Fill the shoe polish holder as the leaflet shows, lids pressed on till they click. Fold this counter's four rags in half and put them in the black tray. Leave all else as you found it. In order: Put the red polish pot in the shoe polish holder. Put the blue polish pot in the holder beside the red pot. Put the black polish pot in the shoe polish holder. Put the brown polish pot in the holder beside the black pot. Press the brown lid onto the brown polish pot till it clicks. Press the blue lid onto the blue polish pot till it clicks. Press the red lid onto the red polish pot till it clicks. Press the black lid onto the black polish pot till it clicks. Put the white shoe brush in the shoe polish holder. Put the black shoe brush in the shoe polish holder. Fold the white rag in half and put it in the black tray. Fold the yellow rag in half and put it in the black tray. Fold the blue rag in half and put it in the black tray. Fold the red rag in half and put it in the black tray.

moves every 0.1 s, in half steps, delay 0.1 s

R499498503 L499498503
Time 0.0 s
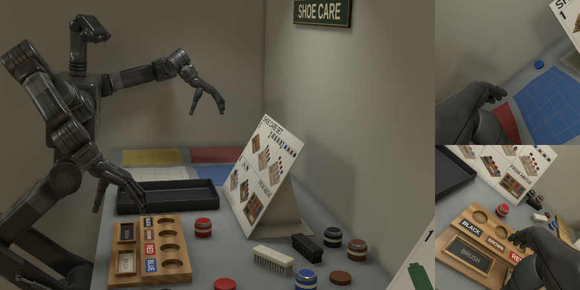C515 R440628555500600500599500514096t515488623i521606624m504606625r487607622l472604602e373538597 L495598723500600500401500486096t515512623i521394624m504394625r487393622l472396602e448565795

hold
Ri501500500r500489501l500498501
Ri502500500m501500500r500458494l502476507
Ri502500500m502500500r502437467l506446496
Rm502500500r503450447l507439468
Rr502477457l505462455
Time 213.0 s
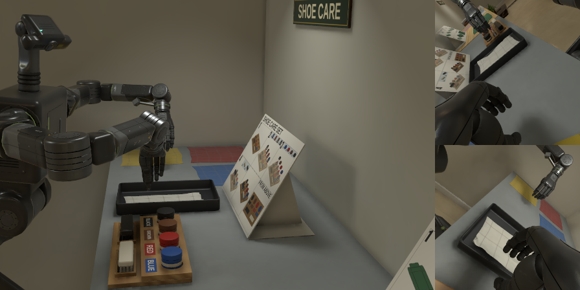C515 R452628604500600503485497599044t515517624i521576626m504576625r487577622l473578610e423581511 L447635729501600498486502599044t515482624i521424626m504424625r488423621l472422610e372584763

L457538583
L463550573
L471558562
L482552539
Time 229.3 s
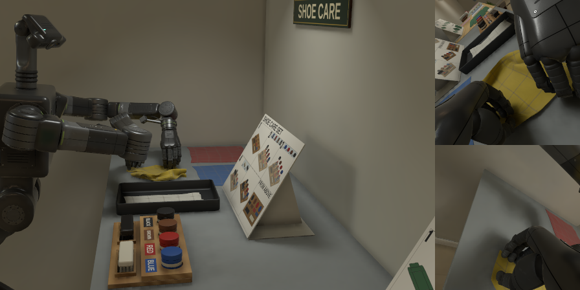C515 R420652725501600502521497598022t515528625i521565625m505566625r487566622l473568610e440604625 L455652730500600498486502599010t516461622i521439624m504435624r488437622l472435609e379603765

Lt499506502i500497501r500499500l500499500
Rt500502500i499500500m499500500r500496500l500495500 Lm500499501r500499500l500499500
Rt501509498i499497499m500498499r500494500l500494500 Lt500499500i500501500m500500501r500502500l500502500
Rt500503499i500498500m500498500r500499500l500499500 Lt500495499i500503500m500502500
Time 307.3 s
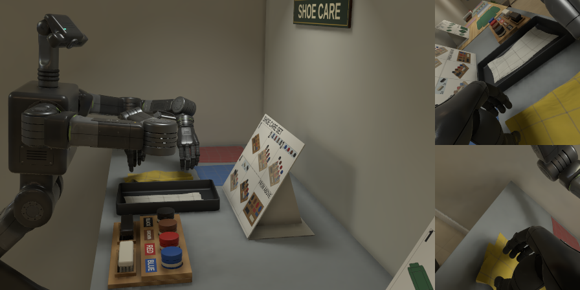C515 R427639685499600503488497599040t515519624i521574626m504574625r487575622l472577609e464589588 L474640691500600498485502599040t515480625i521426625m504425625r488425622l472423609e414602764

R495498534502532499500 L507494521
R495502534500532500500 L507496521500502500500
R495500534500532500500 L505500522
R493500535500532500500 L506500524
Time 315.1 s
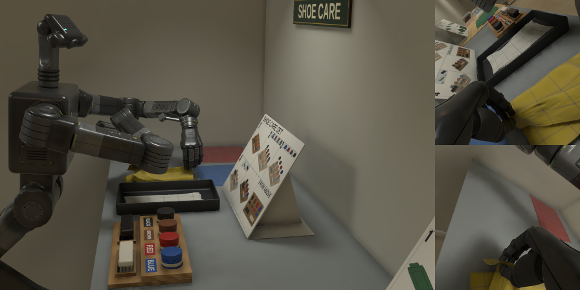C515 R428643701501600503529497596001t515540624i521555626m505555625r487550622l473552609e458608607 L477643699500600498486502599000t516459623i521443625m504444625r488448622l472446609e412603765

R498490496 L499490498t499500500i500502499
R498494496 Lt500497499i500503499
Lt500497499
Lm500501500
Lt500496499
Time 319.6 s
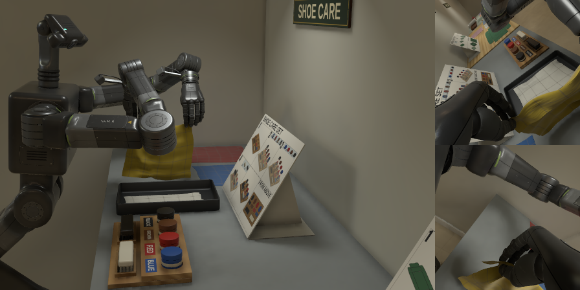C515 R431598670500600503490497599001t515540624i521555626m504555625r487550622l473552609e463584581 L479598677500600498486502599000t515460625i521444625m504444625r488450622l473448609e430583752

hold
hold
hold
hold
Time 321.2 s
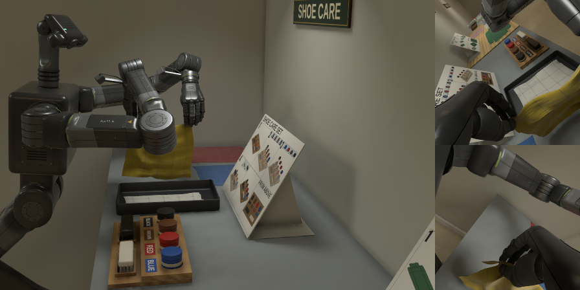C515 R431598670499600503489497599001t515540624i521555626m504555625r487550622l473552609e463584581 L479598677500600498486502599000t515460625i521444625m504444625r488450622l473448609e430583752

hold
hold
hold
hold
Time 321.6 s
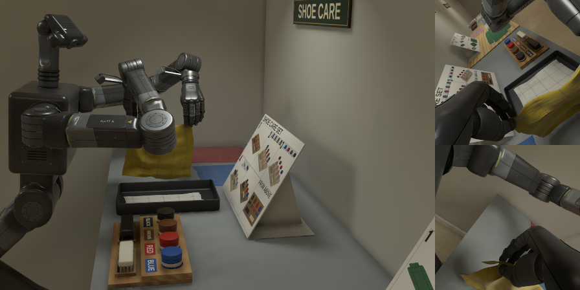C515 R431598670499600503489497599001t515540624i521555626m504555625r487550622l473552609e463584581 L479598677500600498486502599000t515460625i521444625m504444625r488450622l473448609e430583752

hold
R497502504 L496502502
R497506508 L497506506
R496514518 L496514518
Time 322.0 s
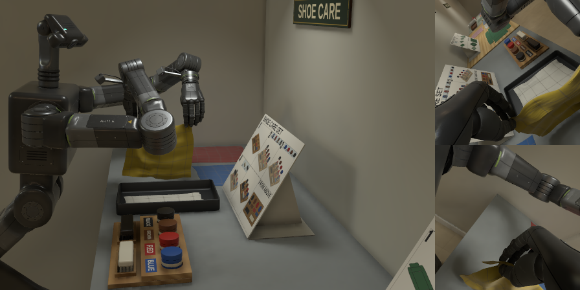C515 R431598671499600503490497599001t515540624i521555626m504555625r487550622l473552609e463584581 L479599677500600498486502599000t515460625i521444625m504444625r488450622l473448609e430583752

R492520524 L495520525
R491526531 L493526531
R491530531 L492528533e476512524
R491530531502500499500 L494528532
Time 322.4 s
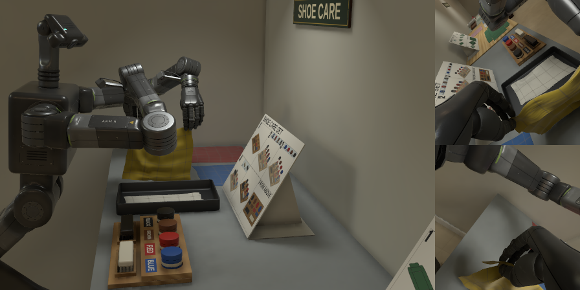C515 R430603676499600502489497599001t515540624i521555626m504555625r487550622l473552609e464586585 L478603682500600498486502599000t515460625i521444625m504444625r488450622l473448609e427586755

R492530529 L493530531
R492532529 L492532529
R494532528 L494530528
R492532529 L494532528
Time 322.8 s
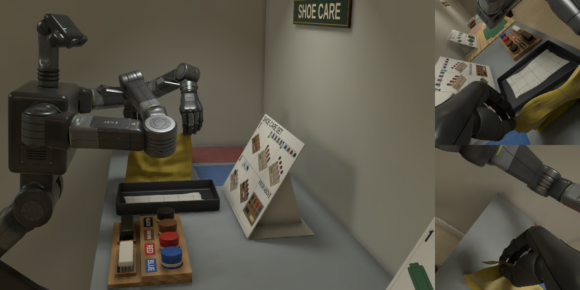C515 R429609682500600503489497599001t515540624i521555626m504555625r487550622l473552609e464589590 L477610689500600498486502599000t515460625i521444625m504444625r488450622l473448609e422588760

R494530528 L494530528
R492530529 L493532531
R492530529 L493530531
R492532529 L492532529
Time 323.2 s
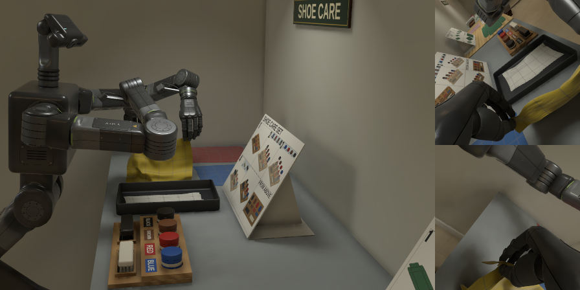C515 R428617689500600503489497599001t515540624i521555626m504555625r487550622l473552609e463593596 L476617696500600498486502599000t515460625i521444625m504444625r488450622l473448609e417593764

R494532528 L494530528
R492532529 L494530528
R495530530 L495530530
R492530529 L495532530
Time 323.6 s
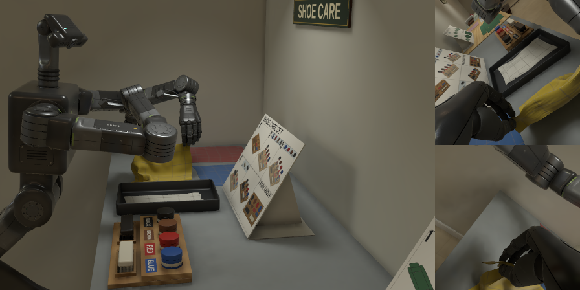C515 R427622694500600503489497599001t515540624i521555626m504555625r487550622l473552609e462596600 L475623701500600498486502599000t515460625i521444625m504444625r488450622l473448609e414595766

R494530528 L495530530
R492530529 L492530529
R493530531e493506526 L493528531e476504515
R491530531e496492527 L493530531e478502514
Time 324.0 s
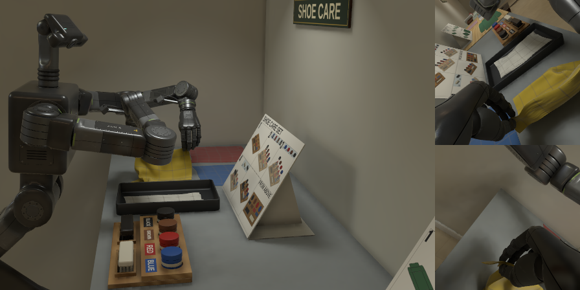C515 R426629700500600503489497599001t515540624i521555626m504555625r487550622l473552609e461599604 L475629707500600498486502599000t515460625i521444625m504444625r488450622l473448609e409597768

R493528531e498478526 L494528532
R493528531e498474526 L493528531
R493526531e496474527 L493526531
R494528532e493490531 L493528531
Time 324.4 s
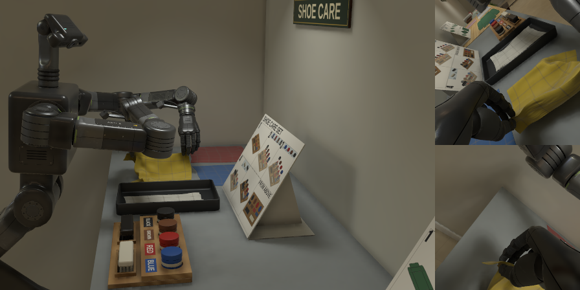C515 R425635707500600503489497599001t515540624i521555626m504555625r487550622l473552609e460596609 L474635714500600498486502599000t515460625i521444625m504444625r488450622l473448609e405598770

R494526532e491504530 L494528532
R493528531 L492530533
R491528531 L494526532
R493528531e482530530 L493526531
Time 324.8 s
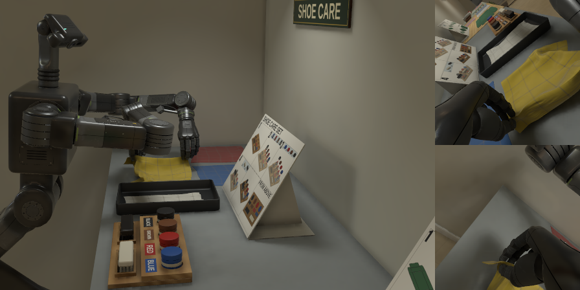C515 R424641713500600503489497599001t515540624i521555626m504555625r487550622l473552609e459596615 L473641721500600498486502599000t515460625i521444625m504444625r488450622l473448609e402599772

R494526528e482530527 L494524528
R495518521e487522523 L495518521
R496512513 L496512513
hold
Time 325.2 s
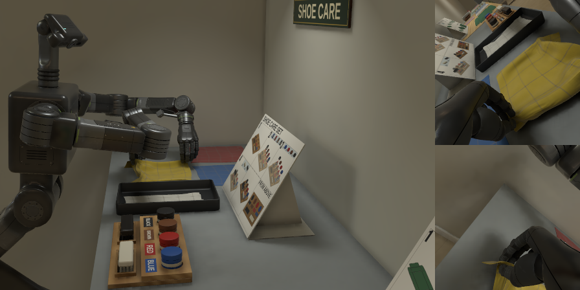C515 R423646719500600503489497599001t515540624i521555626m504555625r487550622l473552609e456601620 L472646726500600498486502599000t515460625i521444625m504444625r488450622l473448609e399600773

hold
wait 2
R499496498t500498500i500501500m500502501r500503500l499503500 L499496498t500502500i500499500m500498500r500497500l499497500
Rt500492500i500507500m500507501r500511500l500507500 Lt500508500i500494500m500493500r500489500l499493500
Rt500489500i500510500m500510500r500514500l500515500 Lt500512500i500490500m500490500r500485500l500485500
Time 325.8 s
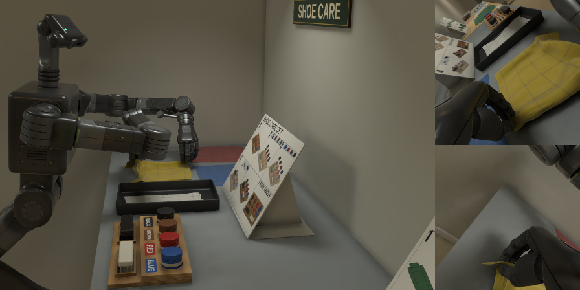C515 R423646719500600503489497599001t515539624i521555626m504556625r487550622l472552609e455601621 L472646726500600498486502599001t515460625i521444625m504444625r488450622l473448609e399600773

Rt500490500i500510500r501510500l500511500 Lt500511500r500489500l500489500
Rt500499500i499500500m500499500r500502500l500505500 L498496496t500502500i500499500m500500501r500497500l501495500
R499492498t500497500i500503500m500502500r500505500l500505500 L498492496t500503500i500497500m500498501r500496500l500495500
R499484498500498500500t500492500i500507500m500508500r500510500l500510500 L498484496t500508500i500492500m500492500r500491500l500490500
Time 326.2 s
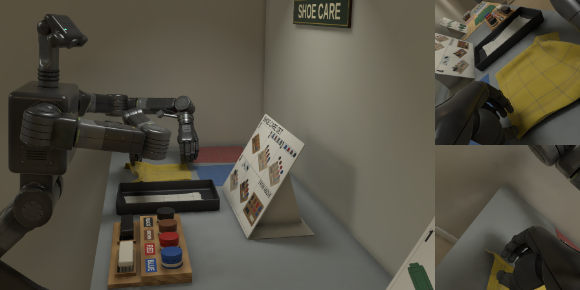C515 R423646720500600503489497599018t515530624i521564626m504563625r487562622l472565609e455601621 L472646726500600498486502599020t515470625i521436625m504436626r488436622l472435610e399600773

R496470497500496500500t500486500i500514500m500514500r500513500l500515500 L499474498t500514500i500486500m500486500r500486500l500487500
R498462496500496500500t500488500i500512500m500512500r500511500l500512500 L498466496t500512500r500489500l500488500
R500462491500496500500r500507500 L498468488
R503470480500496500500 L498476479
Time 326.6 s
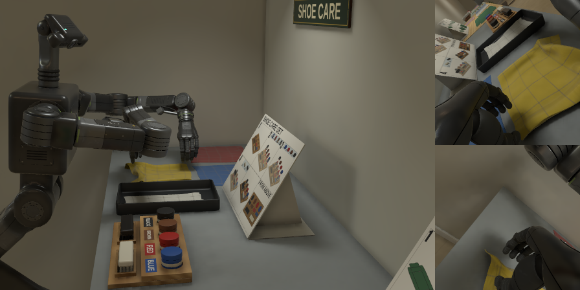C515 R423641719500600503488497599042t515518624i521576626m504576625r487575622l472579610e456599621 L472642726500600498486502599044t515482625i521424626m504424626r488424622l472422610e399599773

R508482467 L499486467r500499500
R509494457 L499494458
R512502453 L499498454
R512502453 L499500454
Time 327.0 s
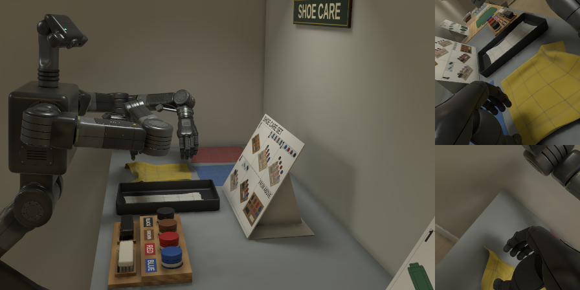C515 R424638714500600503486497599048t515515624i521579626m504578625r487579622l472581610e458597616 L472639721500600498486502599048t515485625i521422625m504422626r487421622l472419610e401599772

R510502454 L498500456
R509502457 L499500458
R508502467 L500500469
R504500478 L500498478
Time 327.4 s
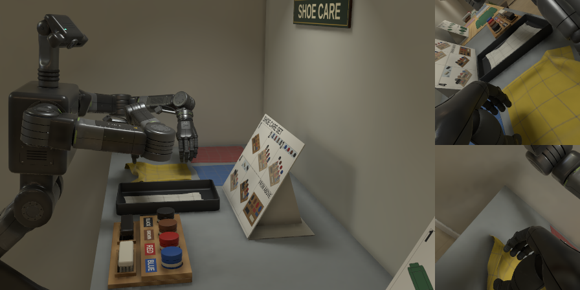C515 R427639706500600503486497599048t515515624i521579626m504578625r487579622l472581610e460599608 L472640713500600498486502599048t515485625i521422625m504422626r487421622l472419610e403600771

R501498488
L497498495
hold
hold
L499508498t500497500i500502500m500501500r500502500l500502500
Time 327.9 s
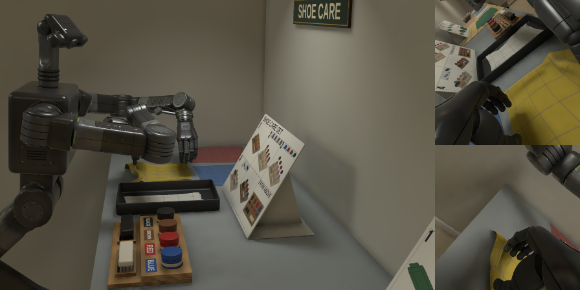C515 R428639703499600503486497599048t515515624i521579626m504578625r487579622l472581610e461599605 L472640710500600498486502599048t515485625i521422625m504422626r487421622l472419610e404601770

L499518498t500492499i500504499m500503499
L499526498t500497500i500501500m500501500e496504500
L500526500t500501500
L500524500
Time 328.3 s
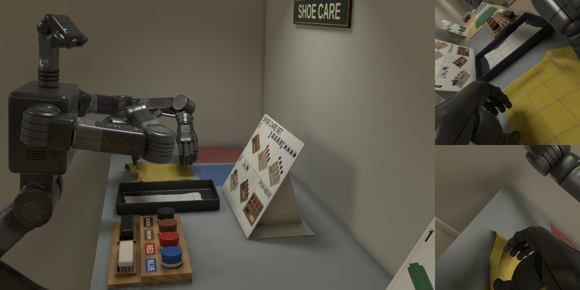C515 R428639703499600503486497599048t515515624i521579626m504578625r487579622l472581610e461599605 L472643710500600498486502599041t515480624i521425625m504424625r487423622l472421610e404602770

L499524498
L499522498
L499522498
L499518498
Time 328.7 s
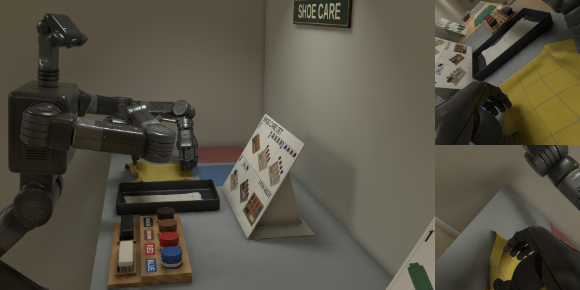C515 R428639703499600503486497599048t515515624i521579626m504578625r487579622l472581610e461599605 L472648710500600498486502599045t515483624i521423625m504423626r487423622l472421610e404603770

L499514498
L499508498
L499506498
hold
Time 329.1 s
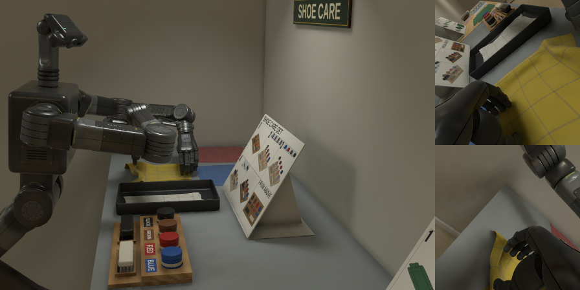C515 R428639703499600503486497599048t515515624i521579626m504578625r487579622l472581610e461599605 L472652710500600498486502599045t515483624i521423625m504423626r487423622l472421610e403604769

L499502498t500498500i500503500m500503500r500502500l500501500
L498502496t501492499i500504499m500503499r500506500l500506500
L499502494t501482497i499509499m500505499
L498502492t503469492i499514497m500508498r500505500l500505500
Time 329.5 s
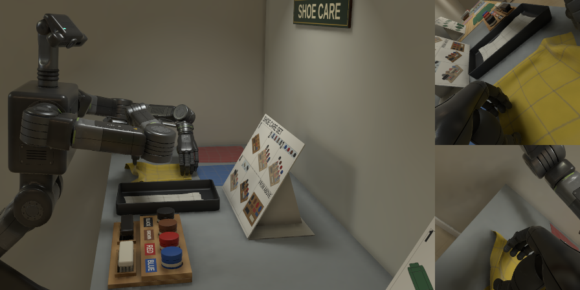C515 R427639703500600503486497599048t515515624i521579626m504578625r487579622l472581610e461599605 L472652710500600498486502599041t515482624i521427625m504426625r488427622l472424610e404605769

L499502489t503464488i499517496m500510498r500503500l500504500
L499500489i500514496m500511498r500505500l500506500
L500498491t501490496i500509498m500509498r500507500l501507500
L498498492t500497500i500507499m500506499r500507500l501506499
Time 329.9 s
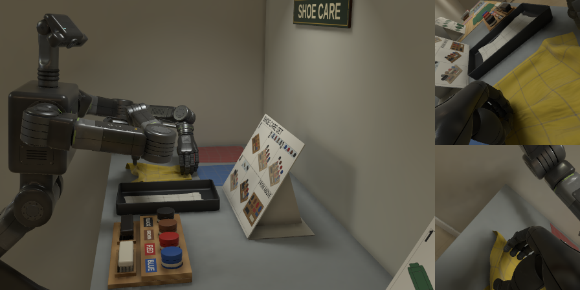C515 R428639703499600503486497599048t515515624i521579626m504578625r487579622l472581610e461599605 L472653709500600498486502599000t517451616i521440623m504437623r488434622l472432610e404605769

L500498491t500499501m500504500r500506500l500505499
L500498491t499501502i500505499r500504500l500504500
L500498491t499502502i500503500m500503500r500504500l500504500
L499498494r500503500l500504500
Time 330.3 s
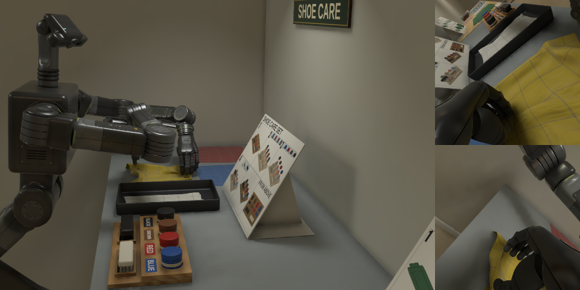C515 R428639703499600503486497599048t515515624i521579626m504578625r487579622l472581610e461599605 L473652708500600498486502599000t517454619i520443623m504440624r488440622l472437609e405605769

L499498494t500503502i500501501r500503500l500503500
Lt500505502i500499501m500500501l500502500
Lt499506502r500502500l500502500
Lt499505502i500497501r500502500
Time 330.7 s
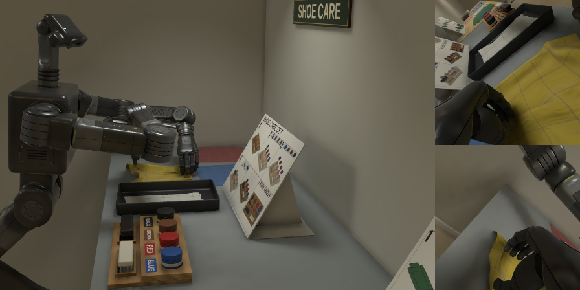C515 R428639703499600503486497599048t515515624i521579626m504578625r487579622l472581610e461599605 L473652707500600498486502599000t516457621i520444624m504441624r488443622l472441609e405605768

Lt499505502m500499501
Lt500505502l500501500
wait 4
Lt499505502i501499501r500499500l500499500
L498498501m500499501r500497500l500497500
Lt500497499i500503499m500501500r500501500l500501500
L498498501t501487495i499508497m500505498
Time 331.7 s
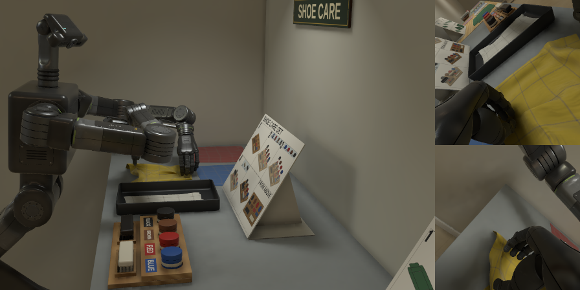C515 R428639703499600503486497599048t515515624i521579626m504578625r487579622l472581610e461599605 L473652707500600498486502599005t516461623i521441625m504441625r488444622l472442609e405605768

Lt503478490i499513495m500508497r500503500
L499496498t503480490i499511495
Lt503484493i500511496l500501500
Lt503487494r500501500
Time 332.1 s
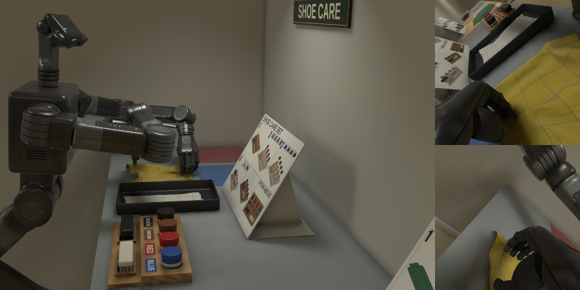C515 R428639703499600503486497599048t515515624i521579626m504578625r487579622l472581610e461599605 L473652707500600498486502599000t515452620i521445624m504447623r488446622l472444609e405605768

L498496496t502488495i500510496l500501500
Lt502491496i499510496r500502500l501502500
Lt501493497i498508497m500501500
Lt501495498i499507498
Lt500510504i499500501m500498502r500496500l500496500
L499496498t500510504i500499501m500497502r500497500l500498500
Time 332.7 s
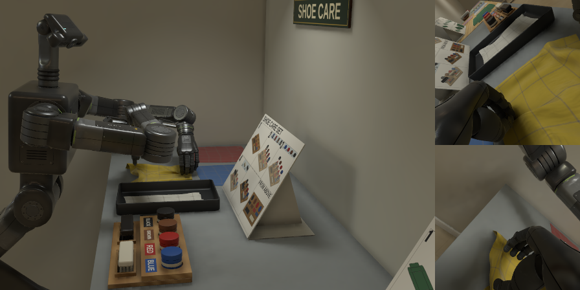C515 R428639703499600503486497599048t515515624i521579626m504578625r487579622l472581610e461599605 L473652707500600498486502599000t515452621i521444625m504446624r488448622l473446609e405605768

L500492500i500500501m500498501r500496500l500496500
L501486502
L503480505
L503476505i500500499
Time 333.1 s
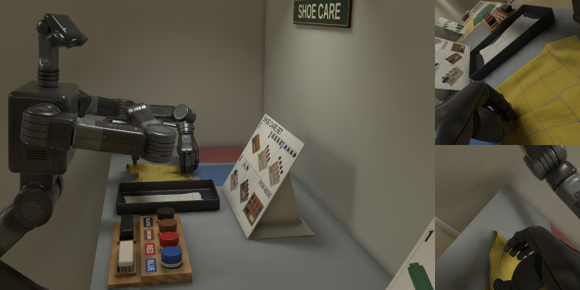C515 R428639703499600503486497599048t515515624i521579626m504578625r487579622l472581610e461599605 L473651707500600498486502599003t515462624i521444626m504444625r488444622l473442609e405605768

L502482504
hold
L499498498
hold
